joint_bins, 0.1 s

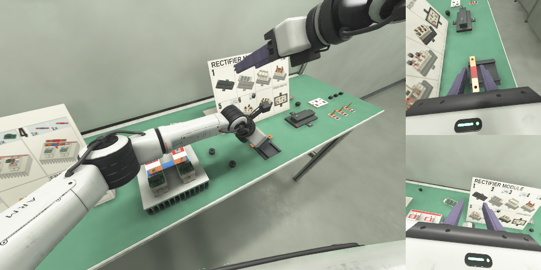R joints 131 64 -106 123 -99 58 47, 530 -197 316, 74 27 -62, 34 -94 0, 56. L joints 71 -16 -87 56 -111 42 2, 501 -312 26, 24 -66 -71, -94 -34 0, 40. Torso joints 386. Base. Camera 149 -12 474, 67 -10 -73, -15 -99 0

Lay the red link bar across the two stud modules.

128 128 128 128 128 128 128 111 128 128 128 128 128 128 128 17 128 128 128 128
